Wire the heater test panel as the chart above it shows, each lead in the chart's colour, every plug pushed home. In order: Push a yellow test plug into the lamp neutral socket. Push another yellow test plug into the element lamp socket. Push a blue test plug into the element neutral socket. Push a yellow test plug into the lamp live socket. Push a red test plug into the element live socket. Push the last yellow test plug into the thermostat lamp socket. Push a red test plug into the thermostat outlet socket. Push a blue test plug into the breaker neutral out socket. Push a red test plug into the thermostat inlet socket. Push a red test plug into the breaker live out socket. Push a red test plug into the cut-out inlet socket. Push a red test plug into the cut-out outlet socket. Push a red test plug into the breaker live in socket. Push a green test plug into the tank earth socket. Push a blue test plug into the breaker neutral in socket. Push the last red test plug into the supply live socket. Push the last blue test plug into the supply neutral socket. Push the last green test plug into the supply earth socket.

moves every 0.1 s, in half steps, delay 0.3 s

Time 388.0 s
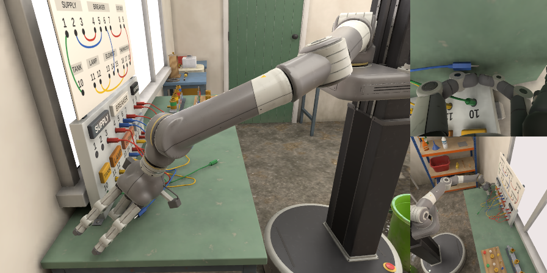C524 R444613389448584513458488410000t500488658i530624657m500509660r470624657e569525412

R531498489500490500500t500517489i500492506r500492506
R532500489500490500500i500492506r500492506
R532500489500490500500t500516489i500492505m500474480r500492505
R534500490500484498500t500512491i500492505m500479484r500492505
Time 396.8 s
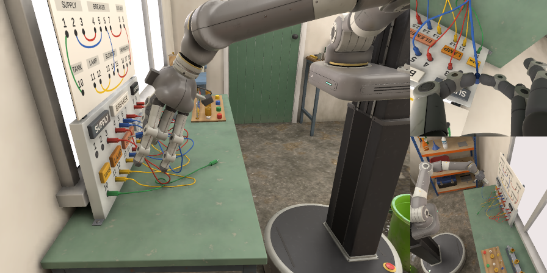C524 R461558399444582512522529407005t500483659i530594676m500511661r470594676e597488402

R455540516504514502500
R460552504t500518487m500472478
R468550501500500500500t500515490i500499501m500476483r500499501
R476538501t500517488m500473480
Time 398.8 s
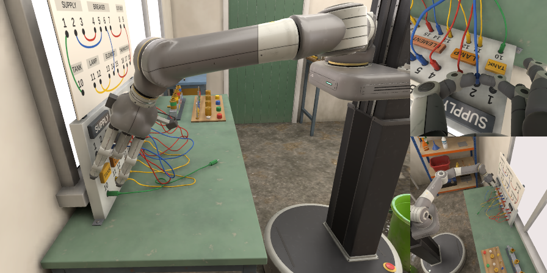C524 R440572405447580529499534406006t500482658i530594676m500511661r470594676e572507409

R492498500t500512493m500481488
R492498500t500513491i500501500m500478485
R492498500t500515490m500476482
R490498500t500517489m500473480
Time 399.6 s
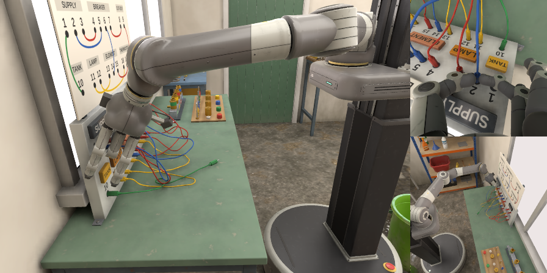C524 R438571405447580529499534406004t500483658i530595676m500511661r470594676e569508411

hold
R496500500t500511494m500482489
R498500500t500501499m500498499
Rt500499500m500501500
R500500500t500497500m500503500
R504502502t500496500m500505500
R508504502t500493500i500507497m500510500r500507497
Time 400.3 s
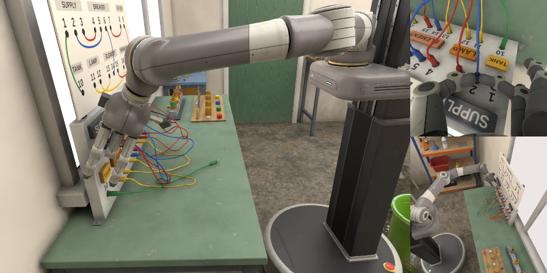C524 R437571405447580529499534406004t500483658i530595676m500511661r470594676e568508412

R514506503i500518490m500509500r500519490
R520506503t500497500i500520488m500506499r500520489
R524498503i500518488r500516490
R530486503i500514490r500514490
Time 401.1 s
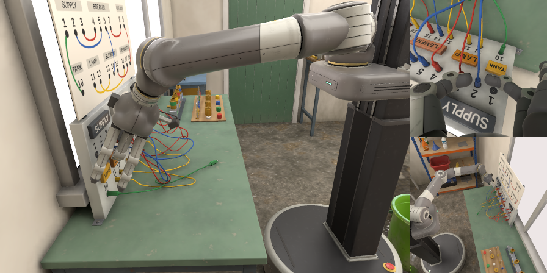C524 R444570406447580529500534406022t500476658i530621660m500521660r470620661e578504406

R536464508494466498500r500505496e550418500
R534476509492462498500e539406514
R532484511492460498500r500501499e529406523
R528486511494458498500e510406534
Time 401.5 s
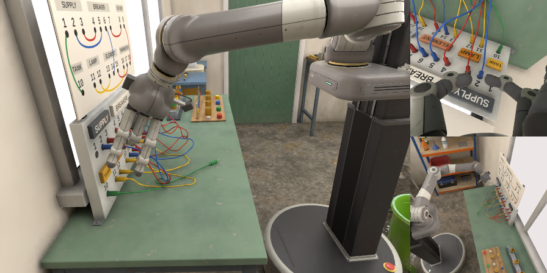C524 R452560406444581519513531406022t500476658i530624657m500521660r470623659e590490404

R526488511494456498500e496408546
R525492515494456496500
R527496519494454494500
R527498521494452494500
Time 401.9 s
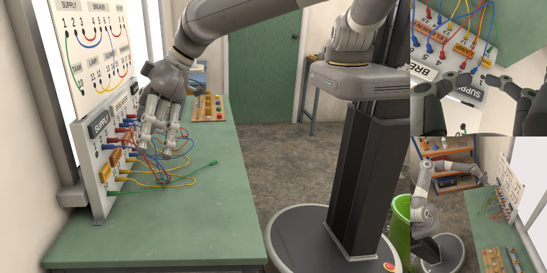C524 R459556408443582496543526413022t500476658i530625657m500521660r470624658e593469411

R531504527494448494500
R534508536496442494500e449448576
R536512544496438494500e443462572
R536516548496438494500
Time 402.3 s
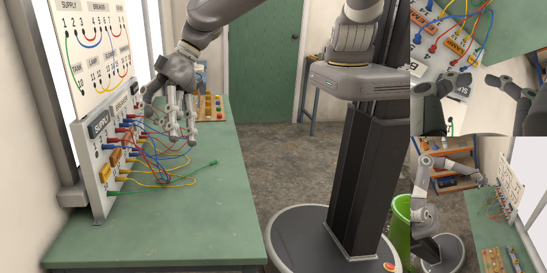C524 R466556411451583473571520433022t500476658i530625657m500521660r470623658e587454425

R536518548496436494500
R536520550498436492500
R536518552500436492500
R538520550500436492500
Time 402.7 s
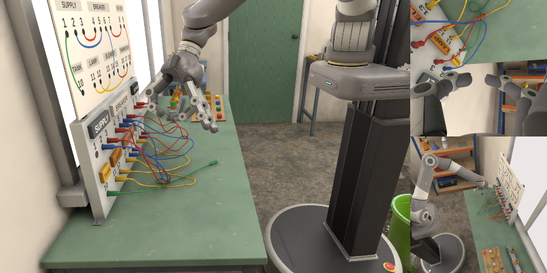C524 R474559420471583453594516471022t500476658i530625657m500521660r470623658e575448439

R538522548502436492500
R536522548502436492500e449536520
R532518543502436492500e453540514
R530518537504436492500
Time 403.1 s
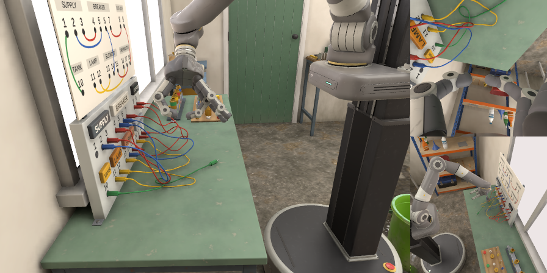C524 R483563430500584446598512518022t500476658i530625657m500521660r470623658e563452447

R527516533506436494500
R523516529504438496500
R523514523504438496500
R521512521506438496500
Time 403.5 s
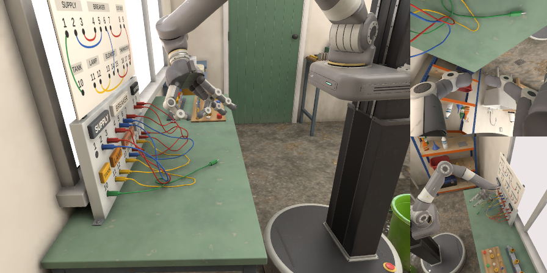C524 R491566439529585455578507562022t500476658i530625657m500521660r470623658e554460450

R521512519506438496500
R521512519506438498500
R521512519506438500500
R521512517506438500500e520520453
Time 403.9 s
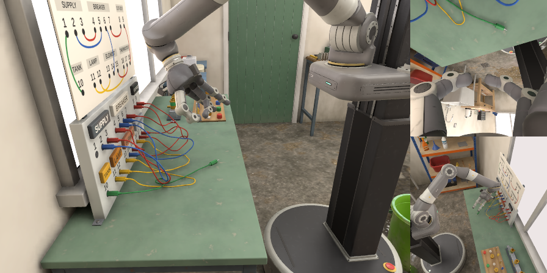C524 R497569444548585477540503592022t500476658i530625657m500521660r470623658e551467447

R523512517506438500500
R523512517506438500500
R523514519506440502500
R521516517506442502500
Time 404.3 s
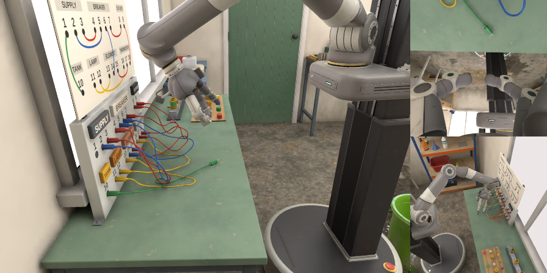C524 R501572449553585505493499600022t500476658i530625657m500521660r470623658e555470438

R515526515506450502500
R510542510504462504500
R500560508502476504500
R492574504502488502500
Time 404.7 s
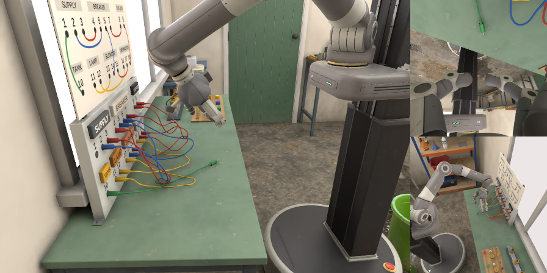C524 R506576453544585530450496586022t500476658i530625657m500521660r470623658e564471428

R488576501
R488570499500498502500
R492552500
R494534500
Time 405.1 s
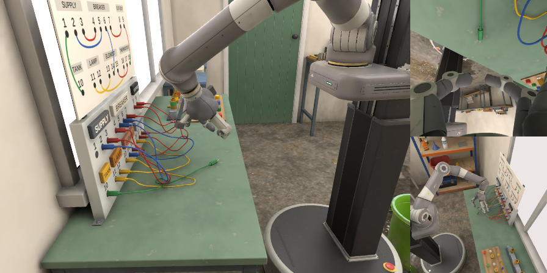C524 R505590455538584538436494577022t500476658i530625657m500521660r470623658e562480424

R496516500
hold
R502500500
hold
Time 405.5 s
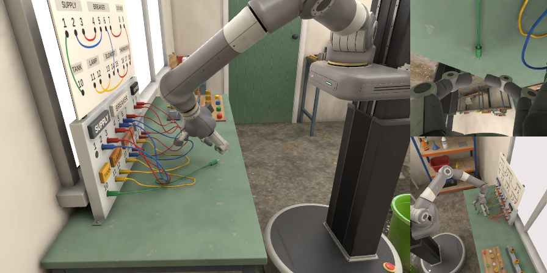C524 R504599455537585538436493576022t500476658i530625657m500521660r470623658e560486423

hold
R494520498500498500500
R488542493500494500500
R486554491502492500500
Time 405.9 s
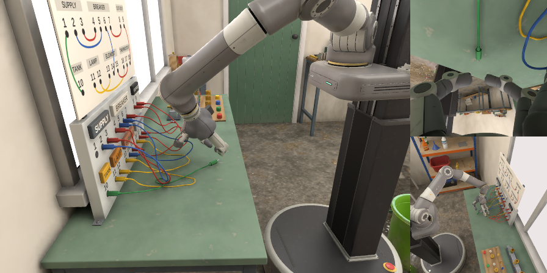C524 R504600455537585538436493577022t500476658i530625657m500521660r470623658e560486423

R488554491502492502500
R494542496e496538492
R498528500
hold
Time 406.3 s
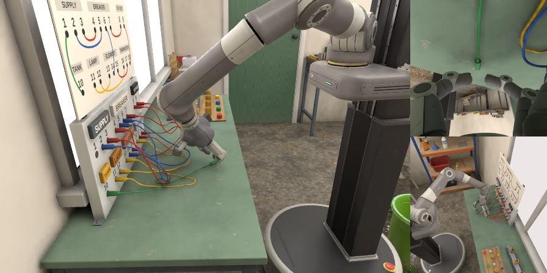C524 R501609454535584541433493574022t500476658i530625657m500521660r470623658e557495423

R500506500
Rt500504500m500495500
Rt500504501
Rm500495500
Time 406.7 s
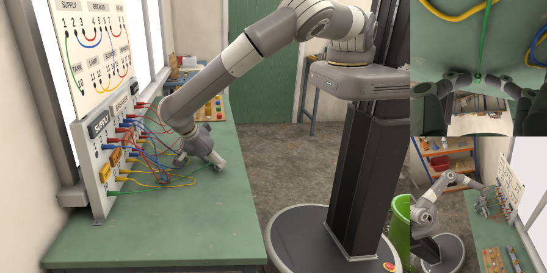C524 R501614453534585541432492573021t500477657i530625656m500521660r470623658e557498422

Rt500503501m500495500
Rt500503501m500495500
Rt500503501m500495500
Rt500503501m500495500
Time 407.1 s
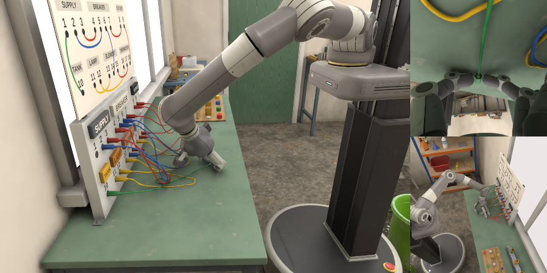C524 R501614453534585541432492573013t500480657i530625656m500516660r470623658e557498422

Rt500503501m500495500
Rt500502499i500498502m500494497r500501499
Rt500510494i500494506m500482489r500498502
Rt500517490i500493506m500472480r500494505
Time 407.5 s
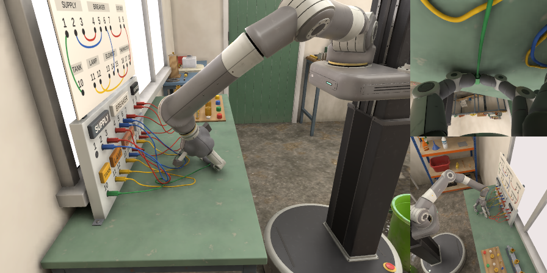C524 R501614453534585541432492573006t500482658i530625656m500512661r470623658e557498422

R500504502t500520488i500493506m500469477r500491507
Ri500493506r500491507
Ri500493506m500469476r500494505
Rt500521487i500493506r500497502
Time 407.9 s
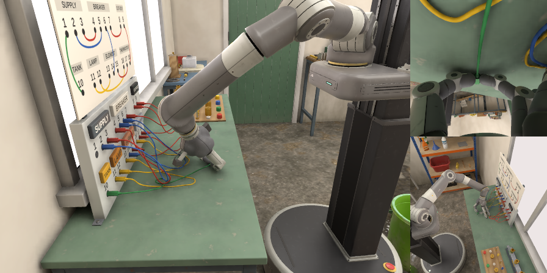C524 R500614453533585541432492573006t500482658i530623658m500511661r470616664e558498422

Ri500493506
hold
R502504502i500491507m500468476r500497502
R502500502i500490508
R504490500
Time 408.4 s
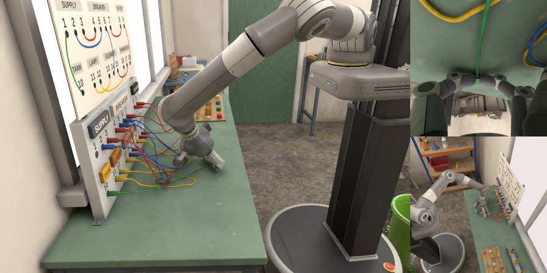C524 R500614453533585541432491573006t500483658i530622659m500512661r470609670e558498421

R508478500
R510464500t500521486i500492506m500467474
R512452503t500518489i500492505m500471479r500499500
R516440499500502498500t500515491i500492505m500475483r500497502
R520434495500504496500t500512494i500492505m500480488r500496502
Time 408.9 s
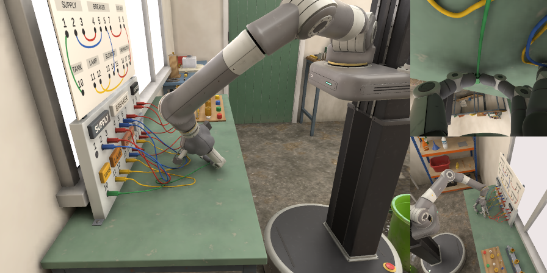C524 R501610453533585541432491573005t500483659i530614666m500512662r470606672e559494421

R523434489500510496500t500512493i500492505
R525440481502518494500t500514492i500494503m500477485r500501499
R525448469502526490500t500516490i500498501m500474482r500499500
R524456459503534488500t500518488m500472479
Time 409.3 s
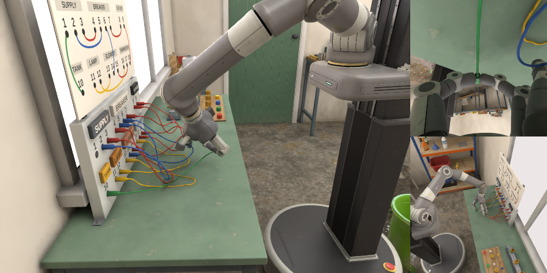C524 R505597452535585540434493574005t500483659i530605672m500512662r470603673e564483421

R524468451503544486500t500520487i500499500m500469477r500497501
R525478441501552484500t500521485m500467474r500497501
R525484435499556482500r500497501
R525486433497560482500i500497501r500496502
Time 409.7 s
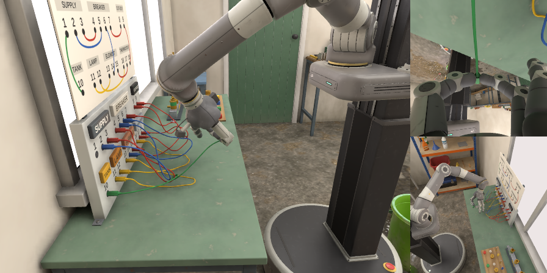C524 R511586444548581532451495587005t500483659i530601674m500512662r470601674e561478426

R521484431493560484500i500497501r500496502
R517482431491560486500i500496501
R513480433491560488500
R507478432490562492500
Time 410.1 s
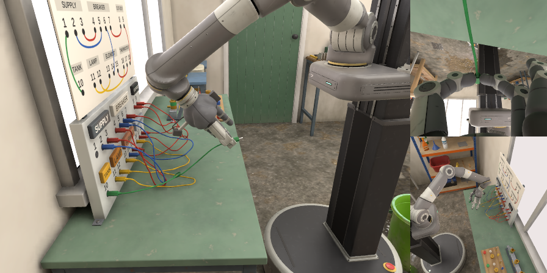C524 R517582429566575506492499600005t500483659i530597675m500512662r470597675e554477434

R501474430490562496500
R495470430492562500500e524454509
R491468430492562502500e534450502
R489468429492560504500
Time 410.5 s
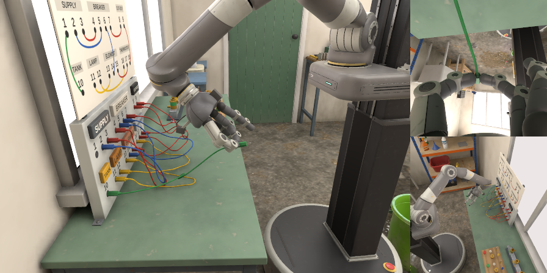C524 R519577413566569471536505593005t500483659i530594676m500512662r470595677e554470440

R487468429494560504500
R487468427496562506500
R489468427498562506500
R489468431498562506500
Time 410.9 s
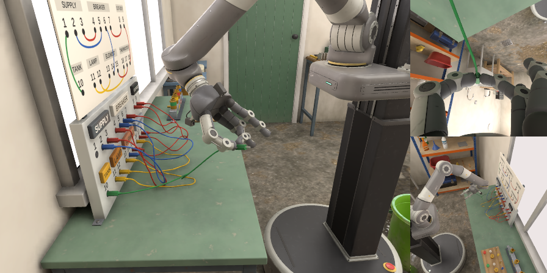C524 R516570397544568441574510567005t500483659i530594676m500512662r470595677e563458440

R485470441500562508500e581454488
R480474453502560508500e585458488
R478478465504560508500e581466490
R473482479506562506500
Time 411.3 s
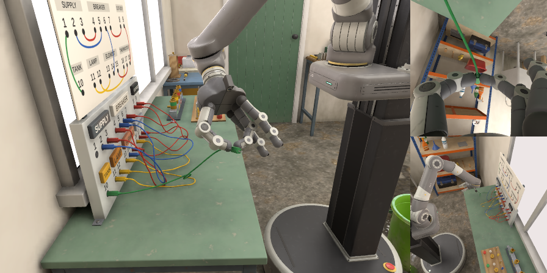C524 R512563381510567427596514526005t500483659i530594676m500512662r470595677e579447438

R466486495508564506500
R458490508510564504500
R449492518512562503500
R439496523512562503500
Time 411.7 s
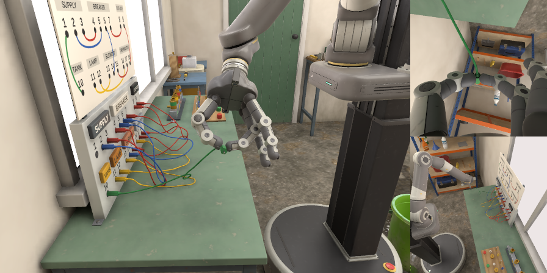C524 R506558375474569433596518481005t500483659i530594676m500512662r470595677e595440436

R445498522510554502500
R463496512506534500500
R476500509506520500500
R478502509504518500500t500520487i500500501m500468476r500499500e454490534
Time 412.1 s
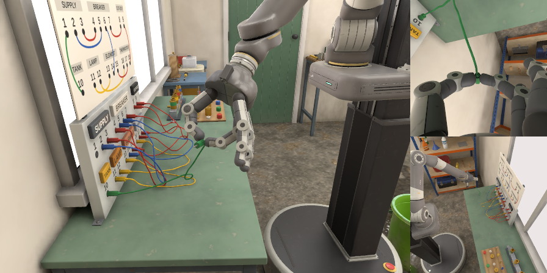C524 R494557380447573457578523442005t500483659i530594676m500512662r470595677e600440433

R478496505502516502500t500517489i500497502m500473481r500497501e444488548
R478494505502514500500t500514491i500493503m500478485r500495502e444490548
R480494507502514500500t500511493i500495502m500481488e454498534
R482498507502516498500i500499500r500499500e469502517
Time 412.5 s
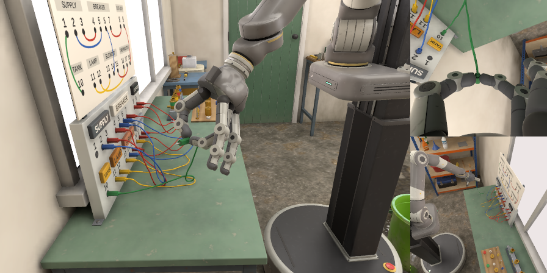C524 R488557382441574470567525430005t500483659i530595676m500512662r470594677e591438441

R464496510504526498500i500503499r500502499
R433496523508544496500
R415504530510556494500i500503499r500503499
R413510530510556492500t500512493i500502499m500480487
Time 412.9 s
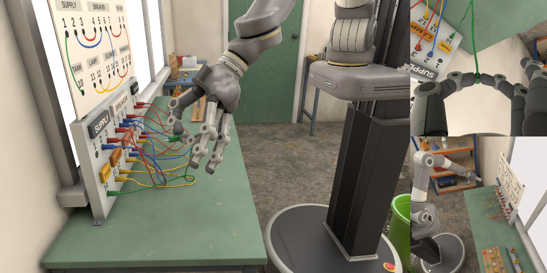C524 R483556384437575479557526422005t500483659i530590678m500512662r470590678e582439445

R419516524510550492500i500502499r500502499
R425524523508542494500
R433534521506534496500t500513492m500478486
R439538515504524496500t500511493m500481488
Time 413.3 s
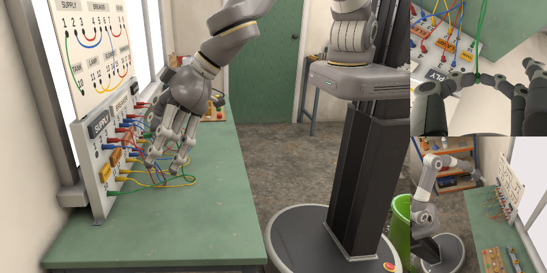C524 R465557391439579510524530408005t500483659i530593677m500512662r470593677e568453439

R448536510502514498500
R458534506500508500500
R468528501
R476520499
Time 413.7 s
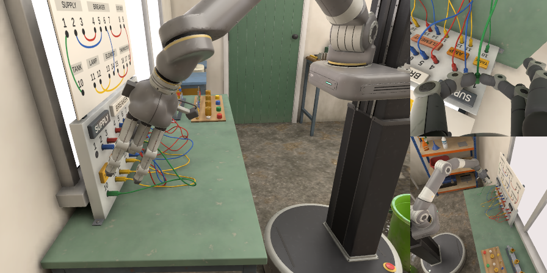C524 R451565395447581527504534406005t500483659i530594677m500512662r470594676e557472434

R482512501
R488506501
R494502500
hold
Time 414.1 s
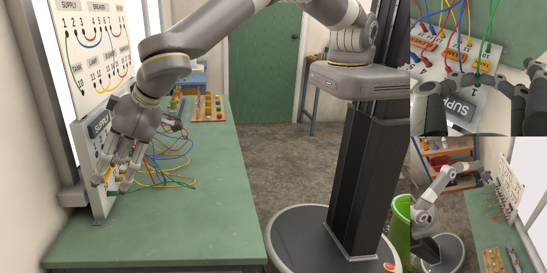C524 R444571396448581528502534406005t500483659i530594677m500512662r470594676e553480433

hold
hold
hold
R498500500
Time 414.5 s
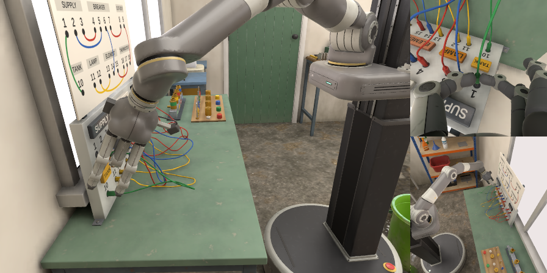C524 R443572396447580528502533406005t500483659i530594677m500512662r470594676e553481433

R496498500502502502500
R492498498502504502500
R490498496
R490500500
R492502504
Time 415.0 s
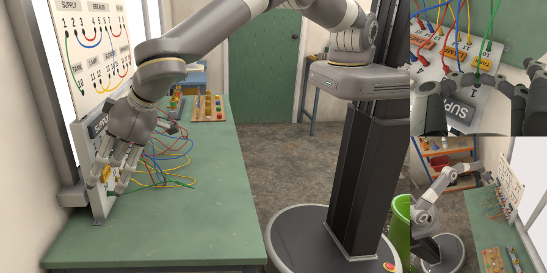C524 R442571395447580529500534406005t500483659i530594677m500512662r470594676e552483432

R492500502
R492500500
R492498498
R490498498t500512493m500480487
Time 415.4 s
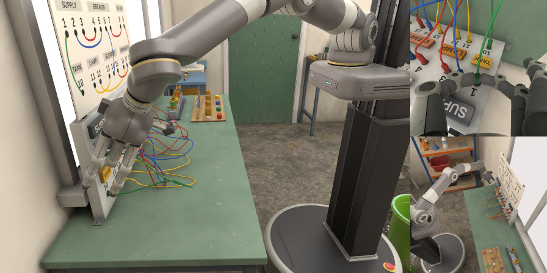C524 R440571396447580529500534406005t500483659i530594677m500512662r470594676e551486432

R490498500t500514491m500477484
R490500500t500516490m500474482
R492498500t500518489m500471479
R490498500t500520487m500469476
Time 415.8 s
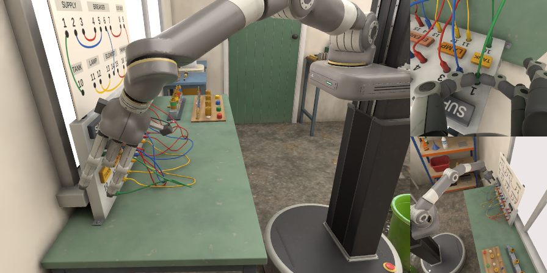C524 R438571395447580529500534406005t500483659i530594677m500512662r470594676e550488432

R486498499t500521486m500467474
hold
hold
Rt500522485
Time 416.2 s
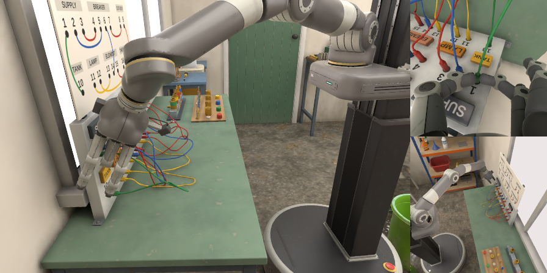C524 R438571395447580529500534406005t500483659i530594677m500512662r470594676e550490432

hold
Rt500518489m500473481
R496500500t500507496m500489494
R498498500500500500500t500499500m500501500
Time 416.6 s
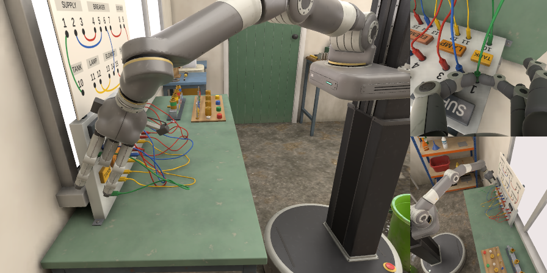C524 R437571395447580529500534406004t500483659i530594677m500510662r470594676e550490432

Rt500498500m500502500
R500500502t500496500m500504500
R514504503500494502500t500495500i500502499m500506500r500502499
R526508503500488502500t500496499i500515492m500508499r500515492
